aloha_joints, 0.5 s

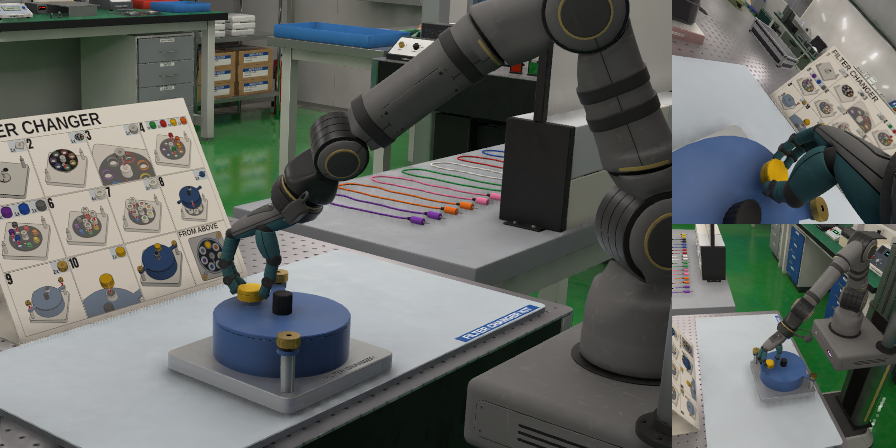R joints -48 16 -19 115 -27 16 45, 471 217 106, 1 1 -100, 98 18 1, 25, tips 13 19 104, 22 56 105, 5 57 103. Torso joints 501. Base. Camera -423 1173 537, 60 -76 -26, -77 -63 4
[-0.845, 0.274, -0.340, 2.013, -0.469, 0.278, 0.785, 0.30, 0.013, 0.019, 0.104, 0.022, 0.056, 0.105, 0.005, 0.057, 0.103, 0.501, 0.000, 0.000, 0.000]

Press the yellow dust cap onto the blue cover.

[-0.829, 0.255, -0.324, 2.009, -0.452, 0.305, 0.757, 0.13, 0.016, 0.053, 0.090, 0.018, 0.040, 0.099, 0.005, 0.042, 0.098, 0.501, 0.000, 0.000, 0.000]
